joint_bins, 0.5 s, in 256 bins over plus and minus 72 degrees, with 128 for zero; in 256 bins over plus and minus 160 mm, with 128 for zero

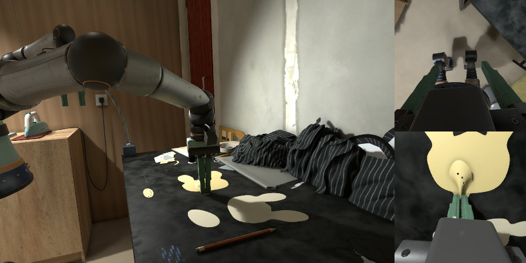R joints 24 99 -42 90 98 -72 -39, 322 -572 13, 1 0 -100, 55 -84 1, 3. L joints 113 0 -78 83 -67 103 -91, 341 -64 254, 0 0 -100, 0 -100 0, 80. Torso joints 212. Camera -241 -841 266, 88 45 -16, 44 -89 -5

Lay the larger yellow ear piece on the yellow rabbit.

128 128 128 128 128 128 129 7 128 128 128 128 128 128 128 255 128
